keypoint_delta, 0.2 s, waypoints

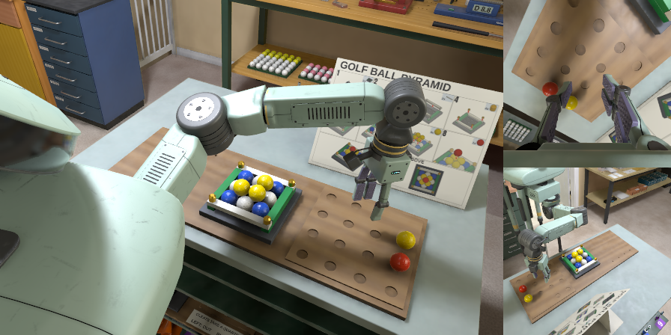R 277 584 595, -1 100 -1, -22 0 98, 52. Base. Camera 703, 3 64 77, 100 -4 0

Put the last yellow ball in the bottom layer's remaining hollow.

R549512485502501501502500501
